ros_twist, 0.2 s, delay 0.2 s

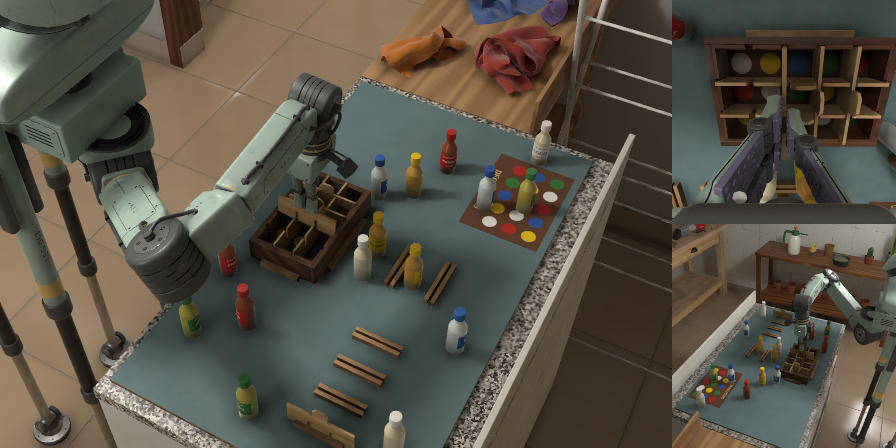R 513 152 118, -8 0 -100, 0 100 0, 3. Base. Camera 1096 -781 1273, -33 58 -74, 87 49 0

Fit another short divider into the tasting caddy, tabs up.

twist: {linear: {x: -0.013, y: -0.001, z: -0.059}, angular: {x: 0.02, y: -0.17, z: 0.00}}
gripper: {position: 0.000}
cmd_vel: {linear: {x: 0.000, y: 0.000}, angular: {z: 0.00}}
